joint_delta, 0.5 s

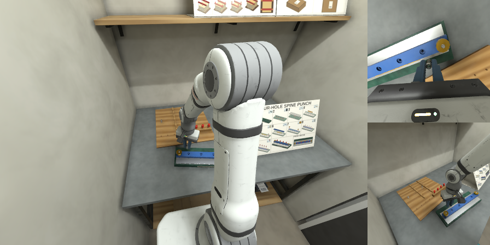R joints -5 15 128 0 37 34, 451 38 105, 1 0 -100, 48 88 1, 13. Torso joints 434. Base. Camera 5 135 692, 73 -13 -67, -17 -98 0

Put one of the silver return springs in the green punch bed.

R509486535498484493497 B500500500
